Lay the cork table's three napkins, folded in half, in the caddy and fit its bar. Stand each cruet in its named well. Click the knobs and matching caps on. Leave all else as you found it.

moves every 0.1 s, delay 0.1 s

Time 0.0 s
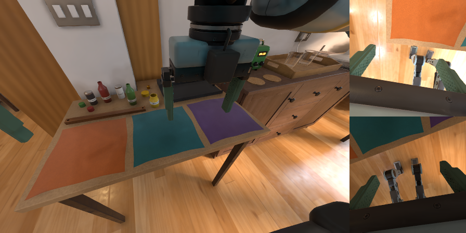C543 R513539298500600500598500519110e587506299 L415545284501600501598499520110e379488215 E489543

hold
B503502502
B512509507
B523518513
B533525518
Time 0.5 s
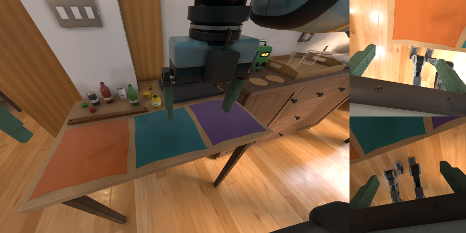C543 R513539298500600500598500519110e588506298 L415545284500600501598500520110e379489215 E488543

B539529522
B541531523
B538529521
B532524518
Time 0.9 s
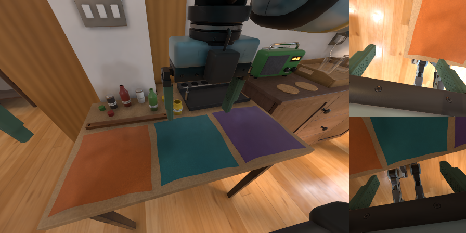C543 R513539298500600500598500519110e590506296 L415545284501600501598499520110e381488214 E489543

B522517513
B511508506
hold
hold
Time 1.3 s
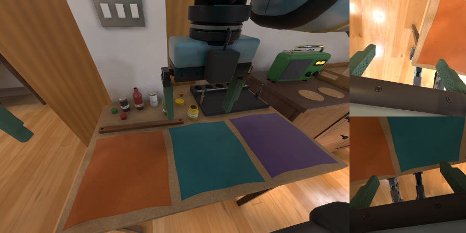C543 R513539298501600500598499519110e588506298 L415546284501600501598499520110e380488214 E489543

hold
hold
hold
hold
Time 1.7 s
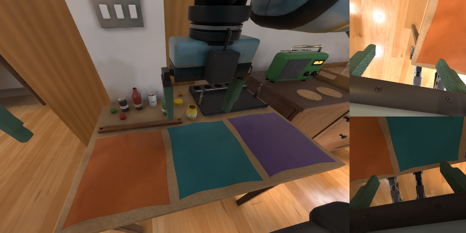C543 R513539298500600500598500519110e587506299 L415545284501600501598499520110e379488215 E489543

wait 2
L499500500
L497499499
L493499498501499500500
L490499497e496502490
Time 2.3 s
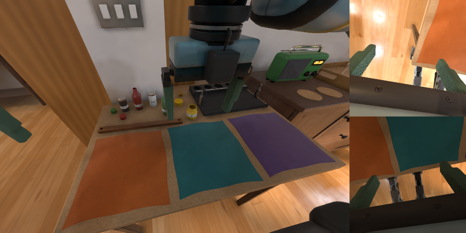C543 R513539298500600500598500519110e587506299 L414545283501600501598499520110e379489214 E489543

L487499495501498499500e496502488
L485498494502498499500e495504486
L483498493502498499500e494506484
L481499492502498499500e493508483
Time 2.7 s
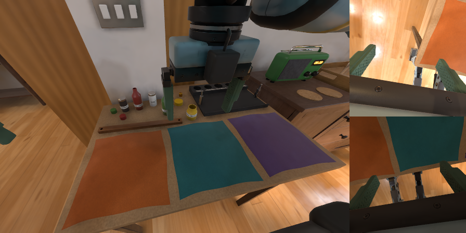C543 R513539298500600500598500519110e587506299 L408545281502600504597497523110e377490209 E489543

L480500491502498498500e492509481
L479501490502499497500e491511479
L478503489503499497500e490514478
L478505488503499497500e490517478
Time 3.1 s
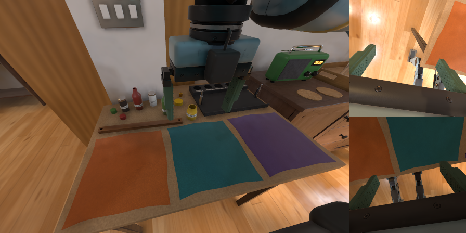C543 R513539298500600500598500519110e587506299 L399545277506600507597493525110e373494201 E489543

L480506488503499496500e490519479
L481508488503500495500e490522480
L483511489503502495500e490525482
L486514490503503495500e490527484
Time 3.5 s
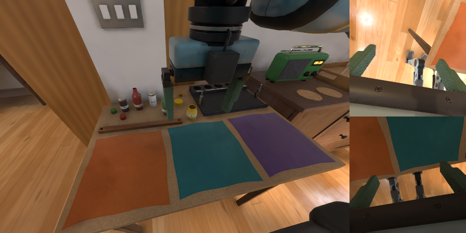C543 R513540298500600500598500519110e587506299 L391548272512599512596485525110e369503192 E489543

L490516491503504494500e490530487
L493518493503505493500e491531490
L497520496503506493500e491533495
L502520500503508494500e491534500
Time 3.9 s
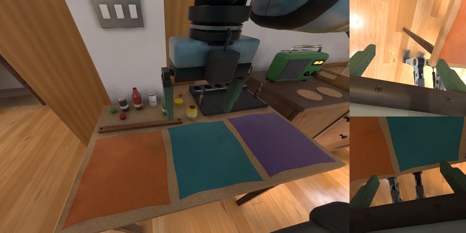C543 R513539298500600500598500519110e587506299 L387555268523596516595475518110e364516185 E489543

L507520503503510494500e492533504
L511520505503512494500e493533508
L514519508504513494500e493534512
L519518510504514495500
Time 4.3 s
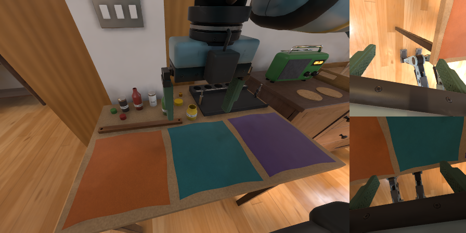C543 R513540298500600500598500519110e587506299 L390564270534593516594465501110e361531187 E489543

L523516513504516496500e495529522
L526514514504517497500e497526526
L528511515505518498500e499521529
L530509515505519500500e501516533
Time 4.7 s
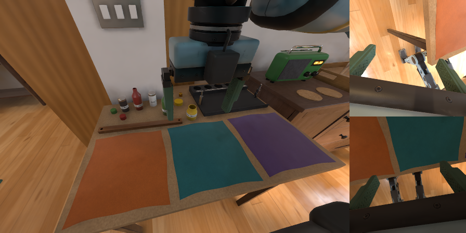C543 R513539298500600500598500519110e587506299 L400570276543590512589461476110e359543196 E489543

L532507515504520501500e502511535
L532505514504520502500e503507535
L531503513505520503500e505503535
L530501512505520504500e506500535
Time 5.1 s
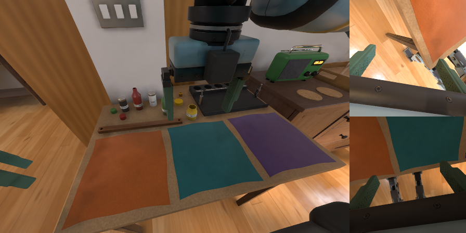C543 R513539298500600500598500519110e587506299 L414573282544590505578465448110e360549211 E489543

L529500510505519506500e507495534
L527500509504519507500e508491533
L525499508504518507500e510488532
L523499506504517508500e510486529
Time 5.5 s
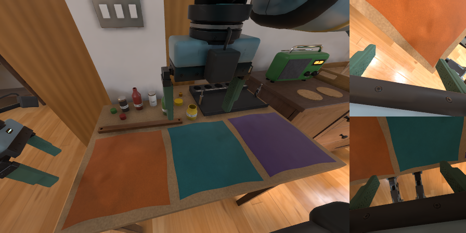C543 R513539298500600500598500519110e587506299 L427573286536593499562476425110e363547226 E489543

L520498505504516508500e511484527
L517498505503515509500e511484525
L514498504503514509500e511481521
L512498503503512508500e511482518
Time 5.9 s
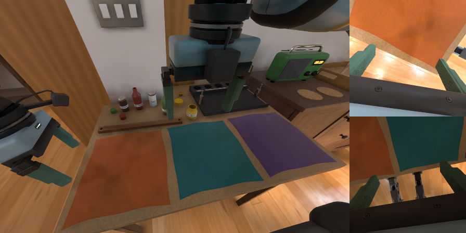C543 R513539298500600500598500519110e587506299 L435573289523597497544487411110e368540238 E489543

L510498503503511508500e510484516
L508498502502510508500e510483514
L506498502502509508500e509482511
L504498502502508507500e508485509
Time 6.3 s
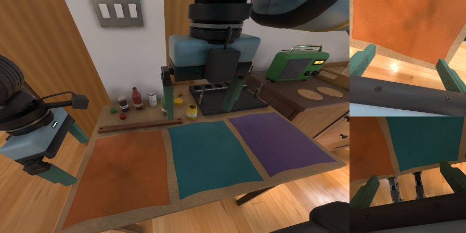C543 R513539298500600500598500519110e587506299 L439572290510599498530495405110e372533245 E489543

L503499502501506506500e507489508
L502498502501504505500
L502499501501503503500
L501499500500503502500e503495503
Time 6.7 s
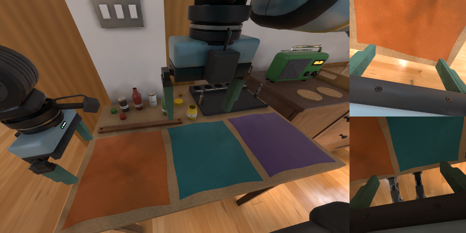C543 R513539298500600500598500519110e587506299 L440571290502600500522499403110e375528249 E489543

Le503494500
hold
hold
hold
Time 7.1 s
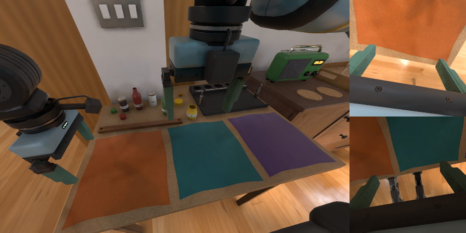C543 R513539298500600500598500519110e587506299 L441571290500600499520499402110e376526249 E489543

hold
R498503500500503500460 L500500500501500500460
R495506500500507500460 L500500500501500500460
R492508500500512500460 L500500500500500500460
R491510501500515500461 L500500500500500500460
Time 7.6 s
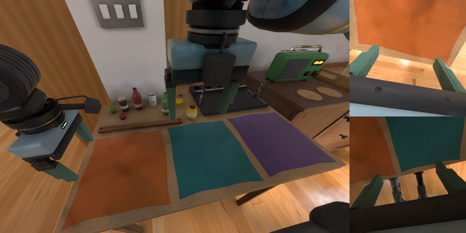C543 R512541298500600500599500514089e586506299 L440571290500600500520500402091e376526249 E489543

R490512501500516500500 L500500500500500500473
R489512500500517500500
R489511500500517500500
R489511501500516500500e492496500
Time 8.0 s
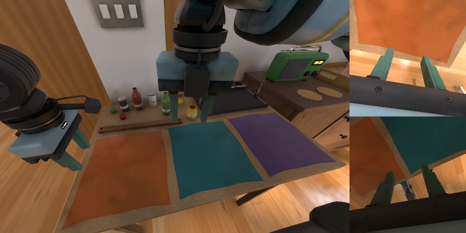C543 R508545298501600500600499490050e583506300 L440571290500600500520500402050e376526249 E489543

R490512501500516500500
R490512500500517500500
R490512500500516501500
R489511501500516501500
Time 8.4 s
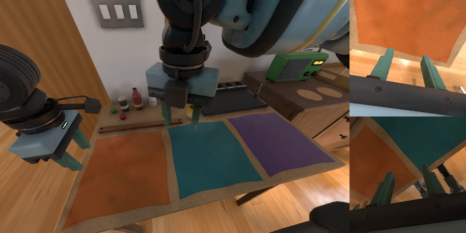C543 R503551299501600500594499466050e579506300 L440571290500600500520500402050e376526249 E489543

R490511501500516500500
R490512500500516500500
R489512500500517500500
R490511501500517500500
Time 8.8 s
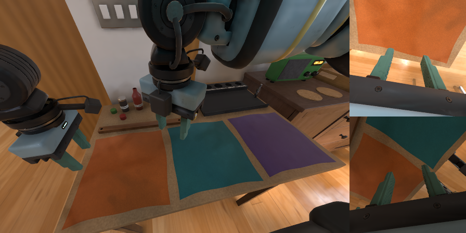C543 R499556299500600500583500444050e576506301 L440571290500600500520500402050e376526249 E489543

R489511501500516500500e490509505
R490512500500516500500e490512506
R490512500500516500500e490506503
R489511500500516500500
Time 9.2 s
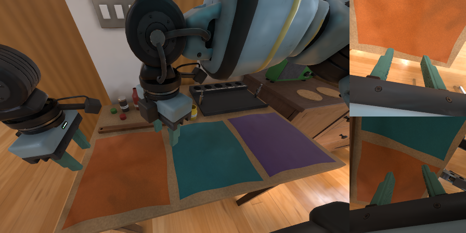C543 R494561299500600500566499425050e571509303 L440571290500600500520500402050e376526249 E489543

R489511500500516500500 L500500500
R489512501500517500500
R490512501501517500500
R490512500501516500500
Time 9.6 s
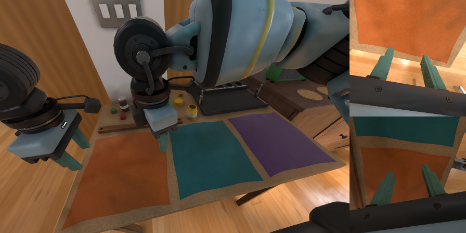C543 R490565299501600500546499411050e566509303 L440571290500600500520500402050e376526249 E489543

R491510500500514501500
R492508501500512501500
R494506501500509500500
R496504500500505500500
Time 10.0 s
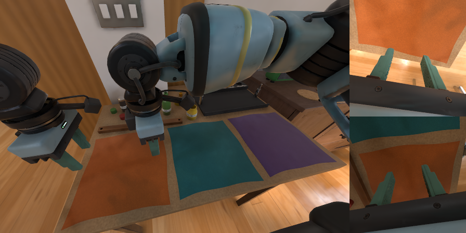C543 R486570300500600500525500403050e562510304 L441571290500600500520500402050e376526249 E489543

R498502500500502500500
R500500500500501500500
hold
R500500500
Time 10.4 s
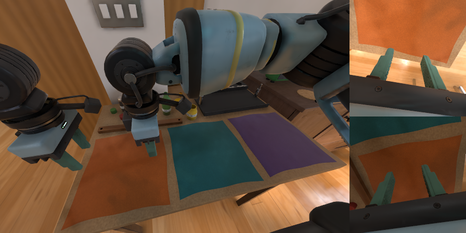C543 R485571300500600500520500402050e561511304 L441571290500600500520500402050e376526249 E489543

R500501500 L500501500
R500505500 L500505500
R500510499 L500510500
R500516499e499505502 L500516500
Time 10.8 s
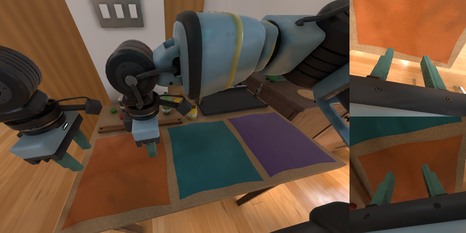C543 R485572300500600500520500402050e561511304 L441572290500600500520500402050e376526249 E489543

R500521499e499505502 L500521500
R500523499e497509503 L500523501
R500522500 L500522501
R500519500 L500519501
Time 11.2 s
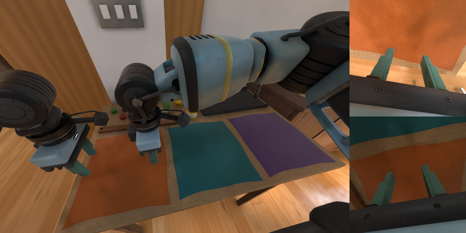C543 R485582299500600500520500402050e560514305 L441582291500600500520500402050e375530249 E489543

R501516500 L500516500
R501512499 L500512500
R500508499 L500508500
R500504500 L500504500
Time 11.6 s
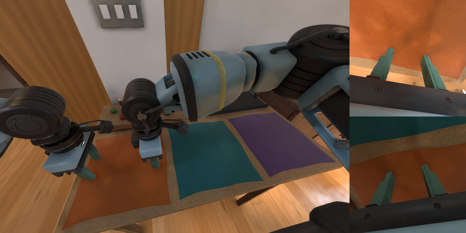C543 R485588299500600500520500402050e560518306 L441588291500600500520500402050e375534250 E489543

hold
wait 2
R500501500
R500502500 L500502500
R500503500 L500503500
